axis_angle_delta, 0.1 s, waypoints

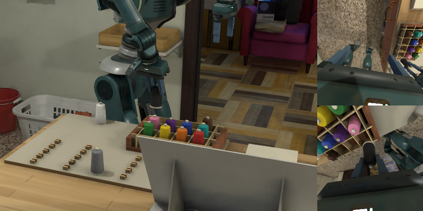R 302 -360 176, 1 40 -92, -100 2 0, 33. L 410 -76 324, 0 0 -100, 0 -100 0, 110. Base. Camera 1154 -1819 772, -47 81 -36, 86 51 3

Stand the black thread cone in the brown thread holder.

right position: 10.2 1.5 -1.8; rotation: 0.15 -0.04 -0.99 12.6; gripper: 0.0
left position: 0.0 0.0 0.0; rotation: -0.40 0.91 0.08 0.1
base: 0.0 0.0 0.0
